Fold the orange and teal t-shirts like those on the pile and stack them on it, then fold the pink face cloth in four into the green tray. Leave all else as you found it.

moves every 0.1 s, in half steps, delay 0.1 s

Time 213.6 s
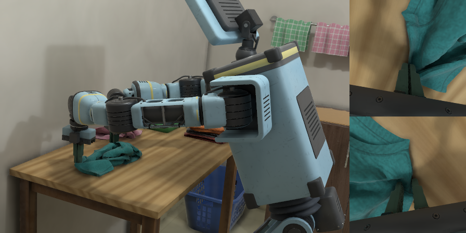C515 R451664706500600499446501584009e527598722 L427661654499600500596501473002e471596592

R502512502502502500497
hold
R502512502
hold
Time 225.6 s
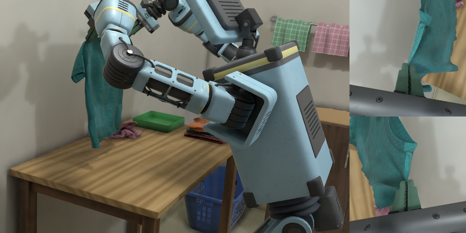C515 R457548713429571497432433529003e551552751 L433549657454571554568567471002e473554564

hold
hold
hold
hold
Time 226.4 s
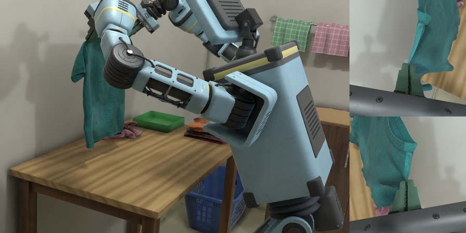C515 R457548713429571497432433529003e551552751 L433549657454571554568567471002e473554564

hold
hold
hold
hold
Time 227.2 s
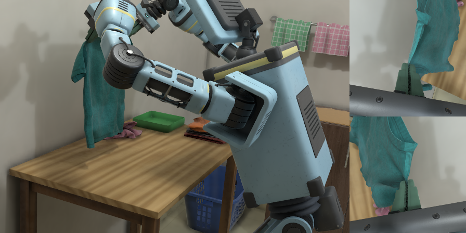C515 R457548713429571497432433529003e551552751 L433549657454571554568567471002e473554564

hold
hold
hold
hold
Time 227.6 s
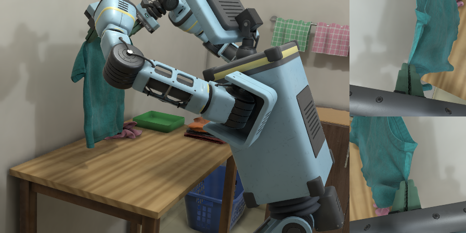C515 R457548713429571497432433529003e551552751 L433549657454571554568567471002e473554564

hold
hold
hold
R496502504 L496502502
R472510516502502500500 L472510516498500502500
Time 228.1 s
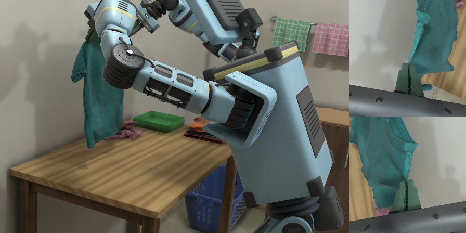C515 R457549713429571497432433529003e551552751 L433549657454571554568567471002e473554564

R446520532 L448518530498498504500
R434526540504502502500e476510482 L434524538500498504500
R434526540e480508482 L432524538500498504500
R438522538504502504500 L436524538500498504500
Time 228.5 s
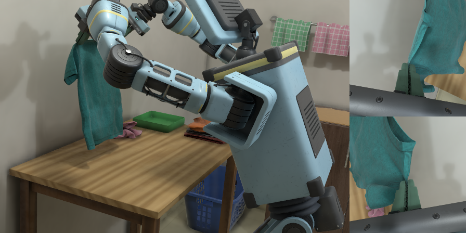C515 R444554720429570499433432529003e545554747 L420554664452570553567568470002e471556574

R442520534 L440520534500498506500
R462530522502502502500 L460530522500498504500
R484536508 L484534508
R498538502 L498536500
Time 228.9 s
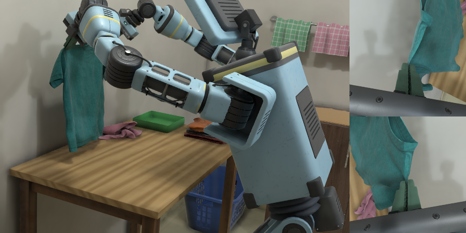C515 R435560725428569501434431529003e542557744 L411560669450569552566569471002e471558580

R500536502 L500536498
R498538502 L496538498
R500536500 L498538500
R512530496500500498500 L510530496
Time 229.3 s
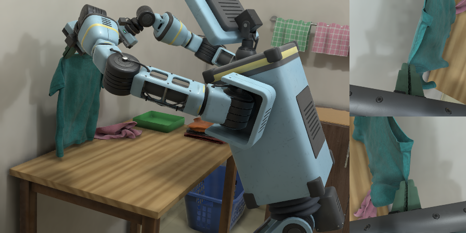C515 R435568725428569501434431529003e543562747 L411568669450569552566569471002e470563577

R524522490 L524524490498500498500
R530520486500500498500 L530520486
R530520486498500496500e518504518 L530520486498500498500
R530520486498500496500e518502518 L528520488498500496500e502500474
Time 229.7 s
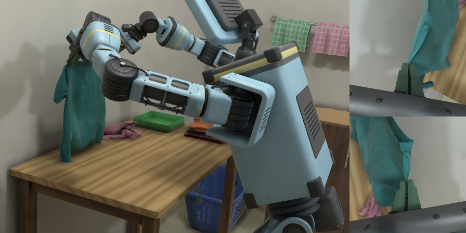C515 R441573723429570501433432529003e546564751 L416573667451570551567568471002e469566572

R530520488498500496500 L530522486e500502476
R534526486498500496500 L534524486498500496500e500510476
R536532482498500494500 L536532484496500494500e500516476
R538532482500500494500 L538532484496498494500e502508474
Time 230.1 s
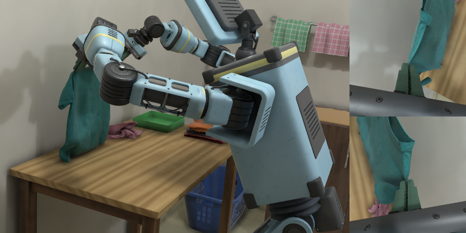C515 R448578720431572500431434530003e550566755 L424579663453573550569566470002e469567566

R538536482500500494500 L538534482e502510472
R538534484498502494500 L540534484496500496500
R538534482498502492500 L538534484496500494500
R540536482498500492500 L538538484496498492500
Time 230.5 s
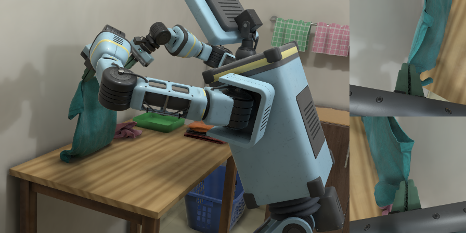C515 R456586716435576501428438532003e553569758 L432586660455576548572562469002e470570561

R540540482498500490500 L538540482496498492500
R540540482496500490500 L540540484494500492500
R540540482496500490500 L540540484494500492500
R540540482498502490500 L540540484494500492500
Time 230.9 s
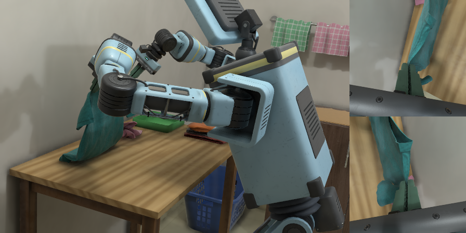C515 R465594712440580499424444533003e556572761 L441595656459580545575557467002e470573557

R540540482498502490500e512506508 L540540482494498492500
R538540482498500492500 L540540482494498492500
R538540482498500492500 L540540482496500492500
R540540482498500490500 L540540484496500492500
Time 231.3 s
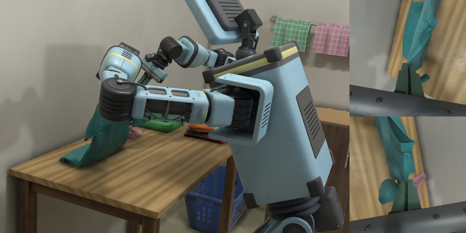C515 R474603709445584498421449534003e559575762 L449604652464584541579551466002e471576554

R540540480498500490500 L540540484494500492500
R540540480498500490500 L540540484492500492500
R542542482498500490500 L542542482492502492500
R542540482498498488500 L542542482492502492500
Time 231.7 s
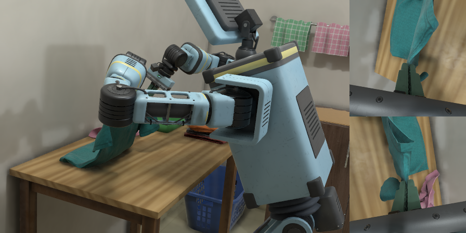C515 R483612705451587497418455535003e561578763 L458613648469587537581545463002e471579552

R542540482500498488500 L542542482492502492500
R542542480500498490500e506508504 L542542482492502492500
R542542480500496490500 L542542482494502492500e502508490
R542540480500496490500 L542540482494502492500
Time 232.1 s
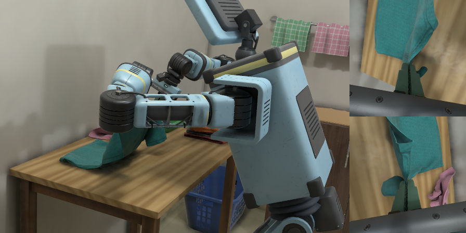C515 R492621701458591497414462533003e562580764 L467622644474591533583538460002e472582550

R542540480500498488500 L542540482492502492500
R542540482500498488500 L542540482492504492500
R542542482498496488500 L540542482492504492500
R542540482498496490500 L540542482492504492500
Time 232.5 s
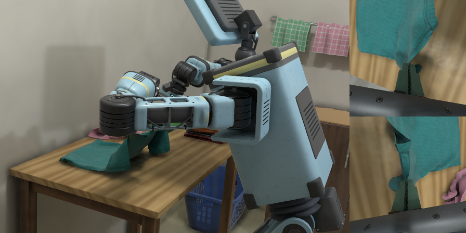C515 R501630697466594495410469531003e562584764 L476631640480594528584531456002e472585549

R542542482500496488500 L542542482490504492500
R540542482500494488500 L542542482490506492500
R540542480500494488500e498512496 L542542484492506492500
R542540480500494488500 L540540484492506492500
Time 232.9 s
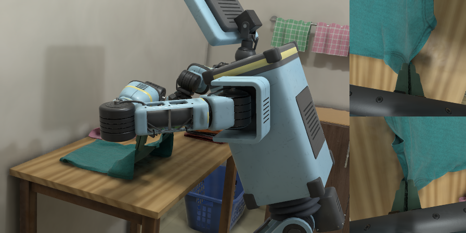C515 R510639693474597494407477528003e562588764 L486640636487597522584523451002e472589549

R542540480500494488500 L540540482492506492500
R542542482500494488500 L542544482490506492500
R540540482500494488500 L540540482490506492500
R536536484500494490500 L536534484492506492500
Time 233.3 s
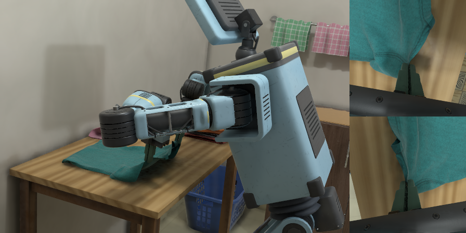C515 R519648689483598494404485524003e562593763 L494649633493598516583515446002e473594550

R532530486500494492500 L532530488494506494500
R528528488500496492500 L528530488494504494500
R528530488500496490500 L528530488492504494500
R528528486500496490500 L528528488494504494500
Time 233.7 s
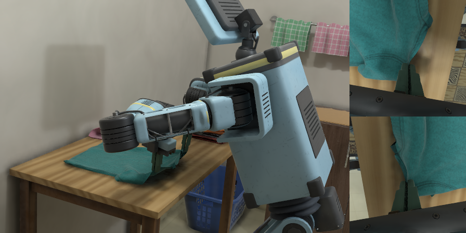C515 R525655686490599493402492520003e561597762 L501655630498599512581508442002e473598551

R528528486500496492500 L528528488494504494500e500512506
R528528488500496492500 L528528486494504494500e500510508
R526526490500496492500 L528526488494506496500
R518516492500496494500 L518516494496504496500
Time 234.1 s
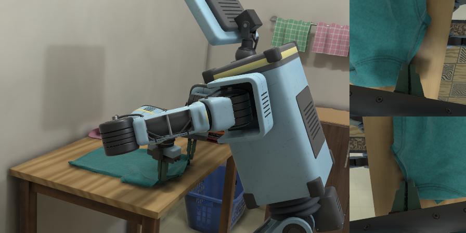C515 R531661684497600493402498517003e560601760 L507662627502600507579503439002e474601553

Re494496496
hold
hold
hold
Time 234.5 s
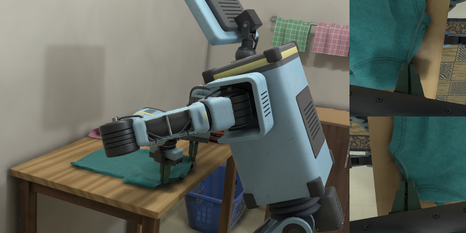C515 R532661683498600493401499516003e560601760 L508662627503600507579501439002e474601553

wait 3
R502502500500500500507 L500500498500500500510
R502502500500500500517 L502502498500500502518
R504502498 L504504498
R504500498500500500507 L504500500500500500505
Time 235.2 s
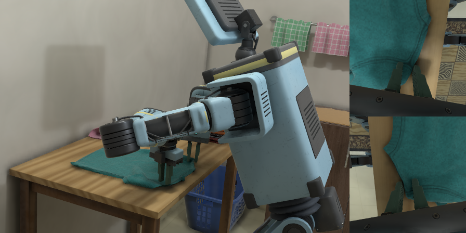C515 R533662683498600493401499517020e560601760 L508663626502600507579502439020e474602553

R506486498 L506484496
R510468498500500500505 L508468494500500500505
R512460498 L508462492
R510460502 L506462492
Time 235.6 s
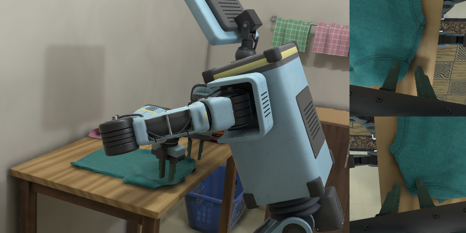C515 R535656683498600493401499516030e560598760 L510657625503600507579502439030e473599553

R504462518498504500500 L492462486502498498500
R498464534498508502500 L476462478502496498500
R496464542498508502500 L468462474502496498500
R496464542496508500503 L466464474502498498503
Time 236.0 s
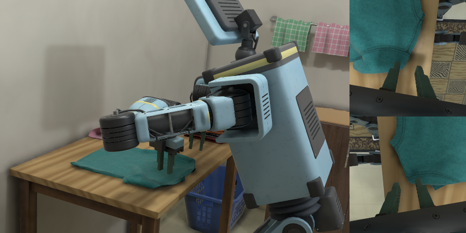C515 R535648689496600492402498521030e566593765 L506649621504600508581502441030e475593545

R496464542496508500500 L466464474504498498500
R496464542496508500500 L466464474504496498500
R494464542496508500500 L468464474502496498500
R494464542498508500500 L468464476502496498500
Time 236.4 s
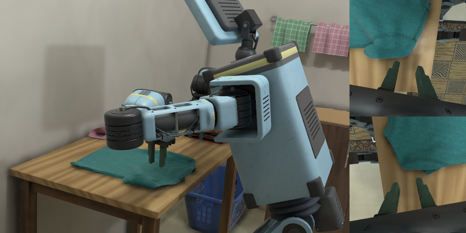C515 R534640698496599489404499527033e577588770 L498641616505599511582502443033e479588534

R496464542498508502500 L466464476504496498500
R496466538496508502500 L468466476
R498478524498506500500 L480478484502498500500
L494492496500498500500
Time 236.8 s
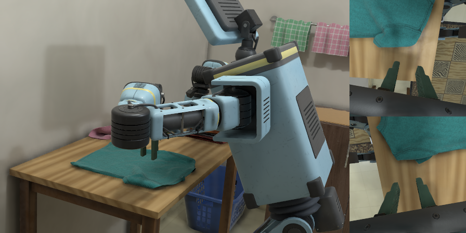C515 R533633705494599487405499532033e585584772 L492634611505599513583503445033e483584527

hold
hold
B501500500
B509502500
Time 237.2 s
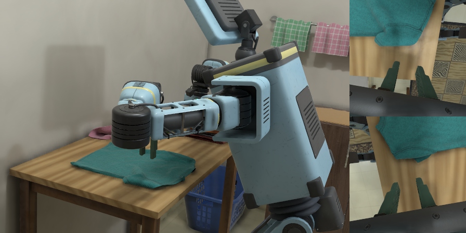C515 R533633705494599487405499532033e585584772 L492634611506599513584502445033e483584527

B524506500
B537509500
B542510500
R494502502 B536508500
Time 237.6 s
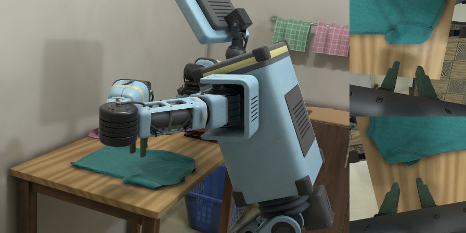C515 R519634708494599487405499532033e571584775 L478634614506599513584502445033e469584529

B522505500
hold
hold
L504498498
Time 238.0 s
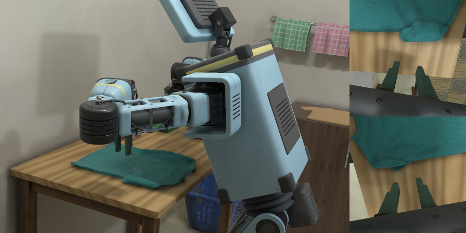C515 R514633709494599487405499532033e566584776 L473634615506599513583502445033e464584531

hold
hold
hold
hold
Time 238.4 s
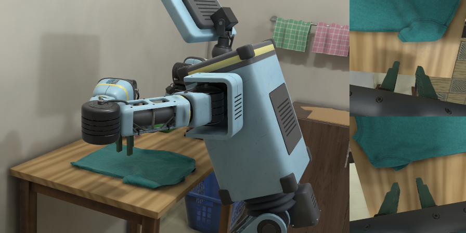C515 R514633709494599487405499532033e566584776 L473634615506599513583502445033e464584530

R492502472500514498500 L482502514498484500500
R482504444502528496500 L464504528496470500500
R478506434502532496500 L456506532496466498500
R478504434502534496500 L456504532496464498500
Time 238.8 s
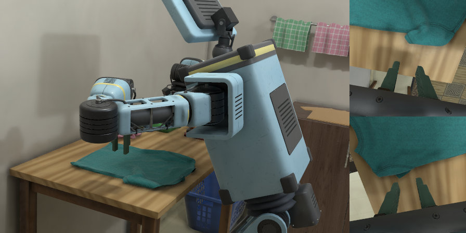C515 R511634699494599490412500547033e553585772 L467635619504599511592501460033e461585536

R482504434502534496500 L458502532496464500500
R480504436502534498500e418500456 L456502532496464500500
R480504436500534498500e424498452 L456504530496464500500
R480504434500534496500e426500448 L458504532496464500497
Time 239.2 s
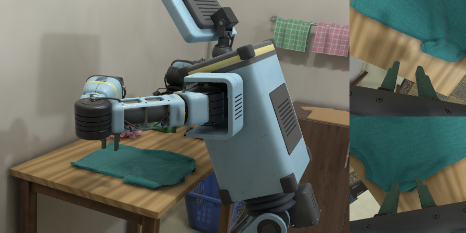C515 R507635685494600493426501568033e535586763 L457635626502600509599499487033e456586544

R480504434502532496500 L458504532496464500500
R480504436502532496503 L458504532496464500500
R480506436502534496500 L458504530496466500500
R480506434500534496500 L458504532498466500500
